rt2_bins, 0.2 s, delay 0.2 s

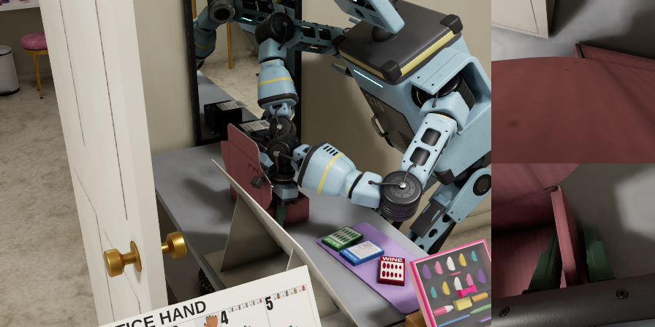R 571 -2 25, 65 9 -75, 13 -99 -1, 24. L 546 206 22, 13 2 -99, 12 -99 0, 27. Base. Camera 1030 1489 875, -27 -85 -44, -95 32 -3

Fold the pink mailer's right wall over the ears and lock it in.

0 118 127 146 126 141 129 193 110 130 154 128 129 128 199 128 128 128
